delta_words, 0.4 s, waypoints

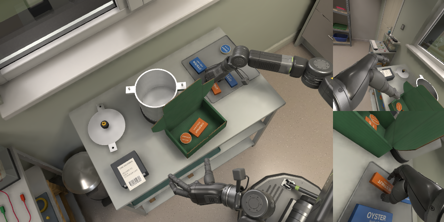R 93 1270 665, -8 98 19, -92 0 -39, 32, tips 15 14 125, 15 78 126, 6 44 74, -10 40 66, -22 39 59. L -21 882 175, -38 56 74, 90 3 44, 96, tips 15 12 123, 24 -105 124, 6 -106 125, -10 -40 67, -21 -39 59. Base. Camera 1294, -9 92 38, 99 10 0

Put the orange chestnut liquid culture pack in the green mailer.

R down 5 close 1t500501500i500500500m500500501r500500501l501500501 L right 0t500500500i500500500m500500500r500500500l500500500 B500500500
